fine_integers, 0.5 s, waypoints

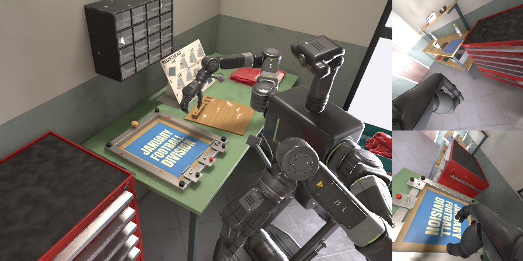R 189 -499 192, 0 0 -100, 99 14 0, 60, tips 15 9 124, 24 84 125, 6 84 125, -10 40 66, -21 39 60. L 502 247 402, 0 0 -100, -100 0 0, 0, tips 13 -49 121, 21 -45 123, 5 -50 125, -12 -51 122, -28 -88 110. Base. Camera 780 520 975, -41 -67 -61, -87 49 5
18945,-49882,19189,20589,23712,-33,5977,1526,932,12439,2357,8406,12520,649,8414,12546,-1005,4001,6595,-2120,3876,5980,50219,24685,40207,-22190,22225,-5,0,1298,-4925,12097,2091,-4498,12322,509,-5045,12468,-1209,-5075,12170,-2759,-8809,10957,0,0,0

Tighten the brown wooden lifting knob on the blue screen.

done
